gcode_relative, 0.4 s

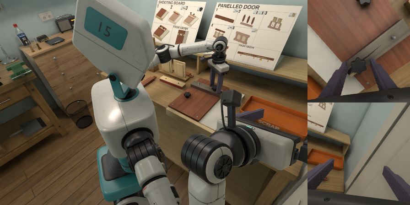R 375 -405 1238, 95 13 -29, 22 -92 33, 128. L 577 107 935, 0 0 -100, 7 100 0, 58. Base. Camera 31 -559 1562, 19 74 -65, 93 -35 -13

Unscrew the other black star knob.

T2 G91 G1 X0.0 Y0.0 Z0.0 A0.0 B0.0 C0.0 S26.3
